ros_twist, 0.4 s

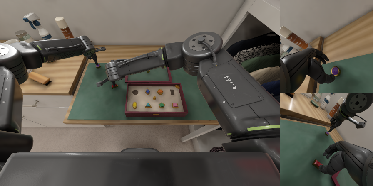R 506 158 62, 4 2 -100, 88 47 4, 29, tips 13 18 104, 20 60 105, 5 60 105, -9 34 56, -18 33 50. L 681 295 62, 3 1 -100, -89 -46 -3, 43, tips 13 -12 104, 20 -67 105, 5 -67 105, -9 -34 56, -18 -33 50. Base. Head 0 57. Camera 125 2 538, 54 0 -84, 0 -100 0

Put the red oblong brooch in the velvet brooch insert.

right_twist: {linear: {x: 0.001, y: -0.004, z: -0.002}, angular: {x: 0.00, y: 0.00, z: 0.00}}
right_gripper: {position: 0.029}
right_thumb: {thumb_x: 0.000, thumb_y: 0.000, thumb_z: 0.000}
right_index: {index_x: 0.000, index_y: 0.000, index_z: 0.000}
right_middle: {middle_x: 0.000, middle_y: 0.000, middle_z: 0.000}
right_ring: {ring_x: 0.000, ring_y: 0.000, ring_z: 0.000}
right_little: {little_x: 0.000, little_y: 0.000, little_z: 0.000}
left_twist: {linear: {x: -0.001, y: -0.003, z: 0.000}, angular: {x: 0.00, y: 0.00, z: 0.00}}
left_gripper: {position: 0.042}
left_thumb: {thumb_x: 0.000, thumb_y: 0.000, thumb_z: 0.000}
left_index: {index_x: 0.000, index_y: 0.000, index_z: 0.000}
left_middle: {middle_x: 0.000, middle_y: 0.000, middle_z: 0.000}
left_ring: {ring_x: 0.000, ring_y: 0.000, ring_z: 0.000}
left_little: {little_x: 0.000, little_y: 0.000, little_z: 0.000}
cmd_vel: {linear: {x: 0.000, y: 0.000}, angular: {z: 0.000}}
head: {pan: 0.00, tilt: 0.00}
